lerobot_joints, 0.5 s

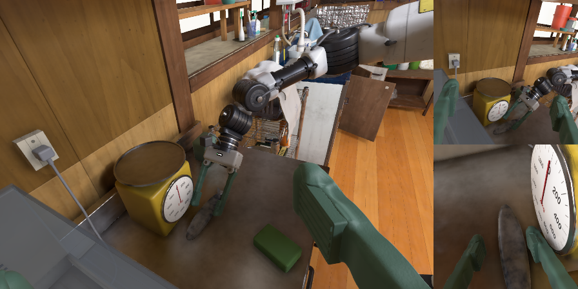R joints 106 7 -98 57 -35 22 -122, 678 114 43, 2 74 -67, 100 -4 0, 57. L joints 18 52 61 138 -64 18 -91, 470 393 418, 76 -64 -14, -64 -77 1, 124. Torso joints 408. Camera 424 431 513, 44 -70 -56, -87 -48 -8
{"right_j1.pos": 106.5, "right_j2.pos": 6.8, "right_j3.pos": -97.8, "right_j4.pos": 57.1, "right_j5.pos": -35.0, "right_j6.pos": 22.0, "right_j7.pos": -121.9, "right_grip.pos": 46, "left_j1.pos": 18.3, "left_j2.pos": 52.3, "left_j3.pos": 61.3, "left_j4.pos": 137.8, "left_j5.pos": -63.9, "left_j6.pos": 18.4, "left_j7.pos": -90.5, "left_grip.pos": 100, "t1.pos": 407.7}

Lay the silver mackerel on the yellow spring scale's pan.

{"right_j1.pos": 105.5, "right_j2.pos": 5.4, "right_j3.pos": -98.4, "right_j4.pos": 54.2, "right_j5.pos": -34.2, "right_j6.pos": 22.7, "right_j7.pos": -122.6, "right_grip.pos": 46, "left_j1.pos": 18.3, "left_j2.pos": 52.3, "left_j3.pos": 61.3, "left_j4.pos": 137.8, "left_j5.pos": -63.9, "left_j6.pos": 18.4, "left_j7.pos": -90.5, "left_grip.pos": 100, "t1.pos": 407.7}
